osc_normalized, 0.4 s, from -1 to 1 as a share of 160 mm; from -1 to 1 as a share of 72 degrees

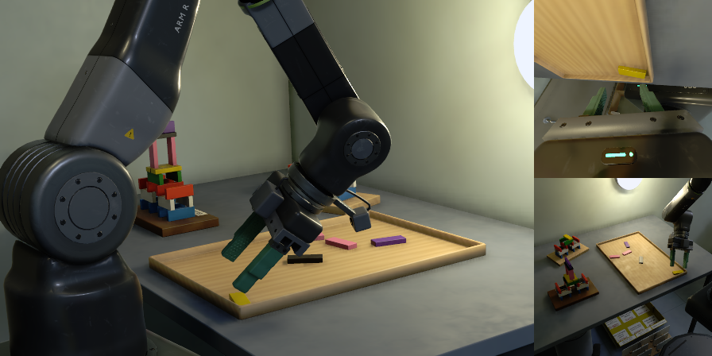R 305 33 855, -48 49 -73, -41 -86 -31, 60. Camera -334 -836 1194, 61 76 -20, 77 -63 -5

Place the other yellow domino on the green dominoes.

[-0.010, -0.013, -0.038, 0.046, -0.020, 0.000, -0.10]
